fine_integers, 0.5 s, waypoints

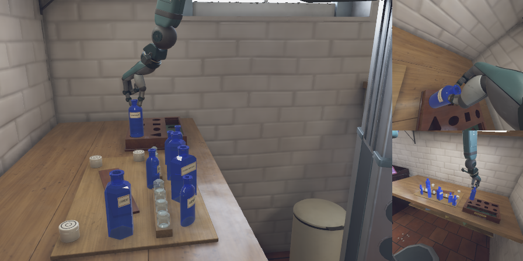R 636 -98 957, 0 0 -100, 98 -19 0, 9, tips 16 30 124, 16 62 125, 7 44 63. Camera 145 840 1159, 28 -92 -28, -96 -29 0
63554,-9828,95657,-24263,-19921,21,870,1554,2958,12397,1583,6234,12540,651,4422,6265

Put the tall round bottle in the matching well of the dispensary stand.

63663,-9840,94747,-24240,-19943,-30,0,1627,3964,12121,1722,5213,12240,646,4425,6255
